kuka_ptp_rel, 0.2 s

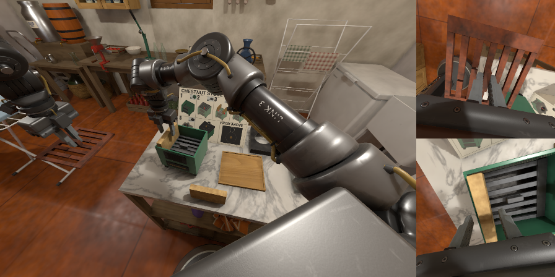R joints 108 -9 -129 55 -64 37 18, 637 -36 193, 1 -1 -100, -65 -76 0, 50. L joints 124 23 -127 83 -72 34 20, 594 264 292, 0 0 -100, 82 -58 0, 12. Torso joints 779. Base. Head -23 46. Camera 126 -30 636, 64 -27 -72, -38 -92 0

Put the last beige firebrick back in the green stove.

R: PTP_REL {A1 3.93, A2 3.89, A3 3.12, A4 9.48, A5 -0.06, A6 -2.28, A7 -2.24}
L: PTP_REL {A1 0.04, A2 -0.11, A3 0.07, A4 0.06, A5 -0.05, A6 -0.01, A7 0.14}
L: GRIP(0.0)
